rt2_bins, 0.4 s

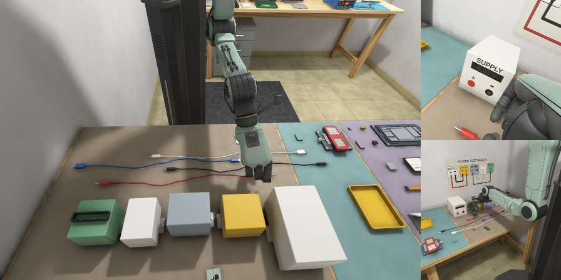R 423 -308 45, 19 14 -97, 60 -80 0, 11, tips 22 35 128, 24 77 131, 8 52 89, -13 48 80. Base. Camera 453 -673 564, -33 56 -76, 84 54 3

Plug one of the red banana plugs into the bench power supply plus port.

0 143 140 98 128 126 130 231 128 128 128 128 128 128 128 128 128 128 128 128 128 128 128
